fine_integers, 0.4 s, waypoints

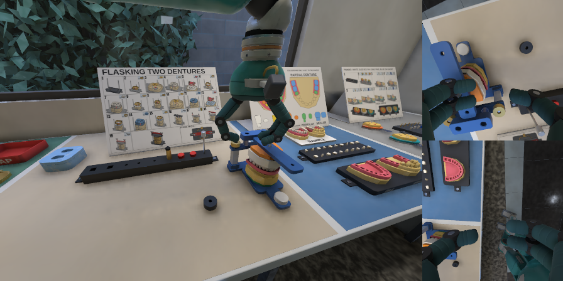R 334 -360 1041, 0 0 -100, -93 -36 0, 34, tips 0 -27 130, 12 25 130, -12 25 131. L 455 -78 931, 0 -1 -100, 4 100 -1, 40, tips 0 29 130, 12 -28 131, -12 -28 131. Base. Head 0 28. Camera 200 0 1070, 88 0 -47, 0 -100 0
33354,-35989,104129,25915,-17690,0,3440,0,-2651,12978,1152,2451,13032,-1151,2548,13098,45484,-7829,93146,583,31400,-191,4011,0,2925,12968,1152,-2814,13090,-1151,-2779,13062,0,0,0,-1,4878

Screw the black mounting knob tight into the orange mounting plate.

33333,-36004,104145,25907,-17685,12,3451,0,-2624,12975,1152,2477,13043,-1151,2524,13086,39930,-1084,88461,7933,30495,-89,4035,0,2871,12973,1151,-2827,13083,-1151,-2838,13074,10,-1,-1,6,4878
